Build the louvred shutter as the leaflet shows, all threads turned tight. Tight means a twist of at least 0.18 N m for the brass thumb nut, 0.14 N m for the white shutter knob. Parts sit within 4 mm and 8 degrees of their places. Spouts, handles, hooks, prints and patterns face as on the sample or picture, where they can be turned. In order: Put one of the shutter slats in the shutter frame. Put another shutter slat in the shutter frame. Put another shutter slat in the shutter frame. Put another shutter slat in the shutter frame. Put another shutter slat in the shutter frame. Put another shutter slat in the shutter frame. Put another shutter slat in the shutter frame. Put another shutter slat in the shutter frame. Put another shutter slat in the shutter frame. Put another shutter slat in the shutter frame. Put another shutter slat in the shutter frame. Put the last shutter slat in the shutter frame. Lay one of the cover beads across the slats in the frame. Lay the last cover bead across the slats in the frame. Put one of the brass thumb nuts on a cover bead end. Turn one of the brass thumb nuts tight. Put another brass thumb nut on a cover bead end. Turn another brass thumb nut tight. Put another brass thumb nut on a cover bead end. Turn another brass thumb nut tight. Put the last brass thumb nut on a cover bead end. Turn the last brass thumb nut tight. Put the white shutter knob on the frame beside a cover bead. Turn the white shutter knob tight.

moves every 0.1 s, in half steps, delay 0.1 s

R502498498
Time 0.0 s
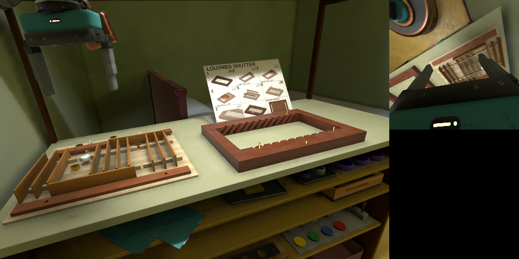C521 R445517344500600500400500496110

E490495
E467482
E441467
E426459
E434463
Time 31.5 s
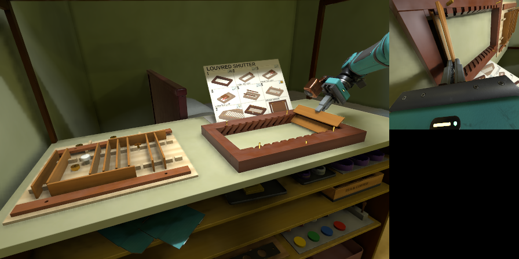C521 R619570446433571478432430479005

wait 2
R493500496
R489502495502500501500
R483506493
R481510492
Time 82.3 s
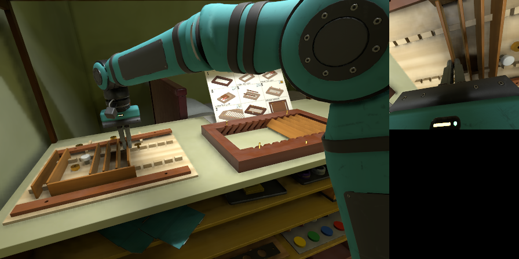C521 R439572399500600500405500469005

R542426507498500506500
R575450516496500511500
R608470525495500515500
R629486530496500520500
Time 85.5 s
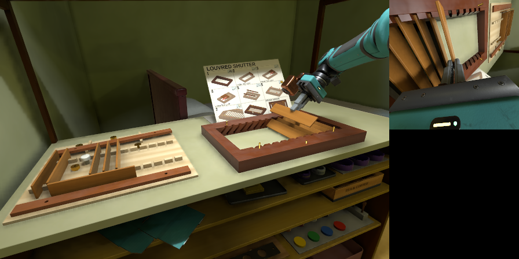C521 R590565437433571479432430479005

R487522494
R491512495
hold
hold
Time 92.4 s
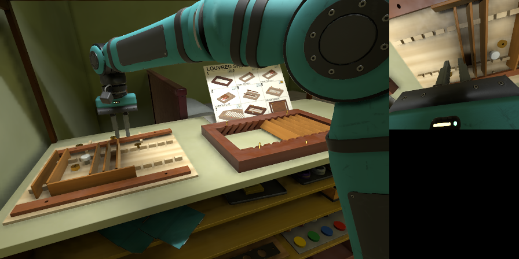C521 R436564398498600499405498469020

R474532489
R491524495
hold
hold
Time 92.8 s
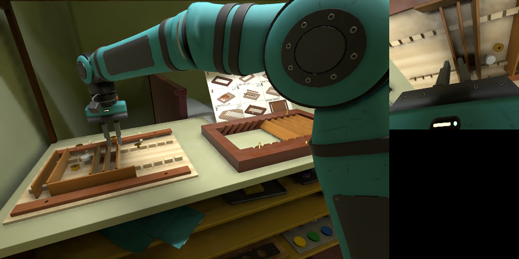C521 R431569396500600500405500469020

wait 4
R504496499
hold
hold
R505496497
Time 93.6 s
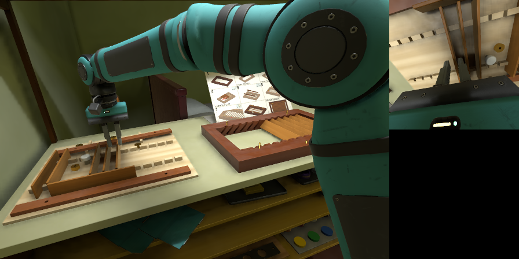C521 R431570396500600500405500469020

hold
hold
hold
R501506498
R501516498
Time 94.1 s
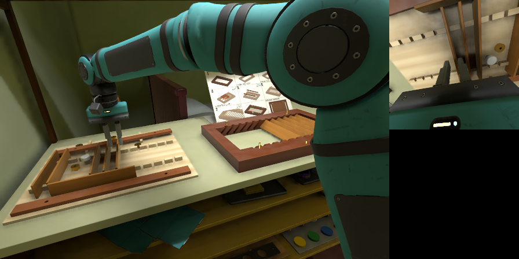C521 R431570396500600500405500469020

R503530499
R503536499
R503534499
R503528499
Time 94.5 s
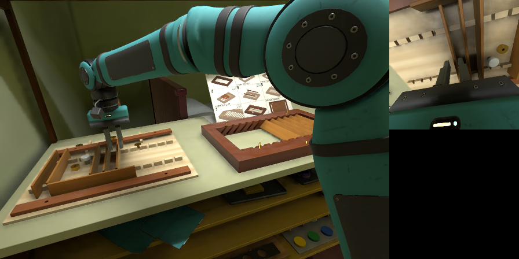C521 R431574396500600500405500469020

hold
hold
hold
R501498496500500500480
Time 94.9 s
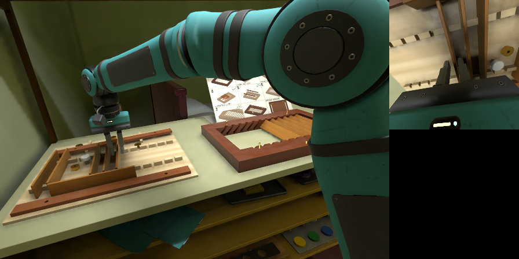C521 R431577396500600500405500469020

hold
hold
hold
hold
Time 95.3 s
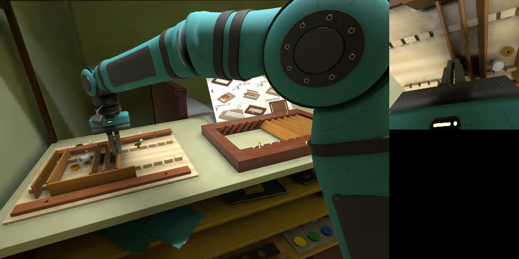C521 R431578396500600500405500469005

hold
R503494499
R503484499
R503466499
R503438499
R503414499
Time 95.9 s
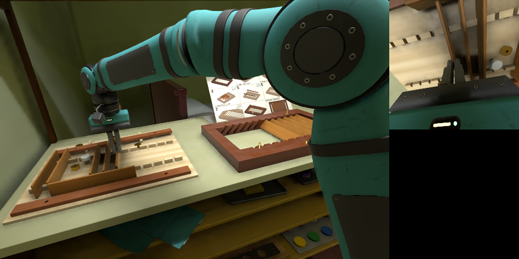C521 R431575396500600500405500469005

R513408500
R526416504499500504500
R559438513498500508500
R592460522496500513500
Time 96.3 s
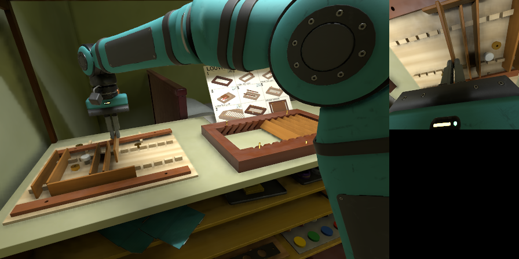C521 R433562397499600499405499469005

R621480529496500518500
R637492531496500520500
R643500532496500520500
R645502533494500519500
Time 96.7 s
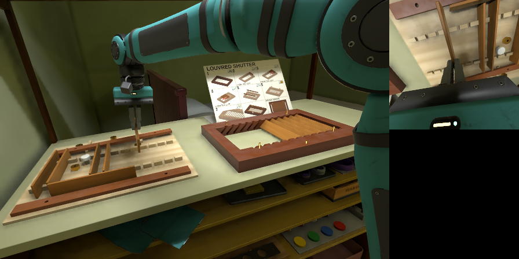C521 R451559401490599497406489469005

R644502535494500519500
R645502533494500519500
R645502533494502519500
R643502533494502519500
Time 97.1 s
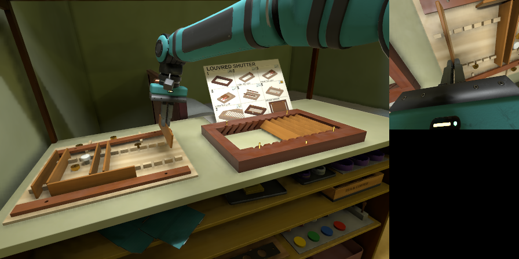C521 R474560407479597493407478469005

R645502533494502519500
R644502534494500519500
R645500534496500520500
R645502534494500519500
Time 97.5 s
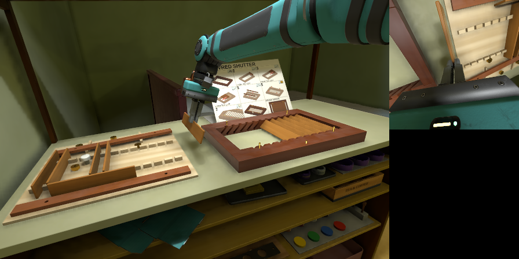C521 R497560413468594490410466471005

R645500534494500517500
R645500534494500517500
R645500534494500519500
R643500533494500519500
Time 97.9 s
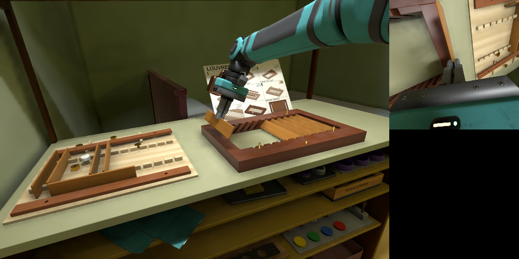C521 R519561418458590487414456472005

R645502534494500519500
R645502534494500519500
R645502534494500519500
R642502535494500519500
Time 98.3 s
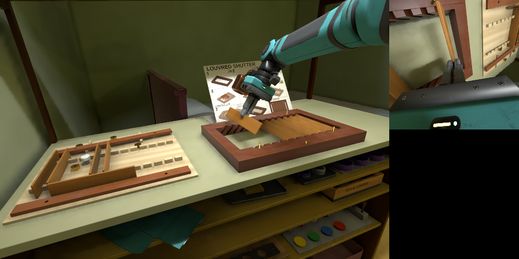C521 R542561424449584484420446474005

R643500533494500519500
R641502533494500519500
R637502531494500519500
R625502530494500517500
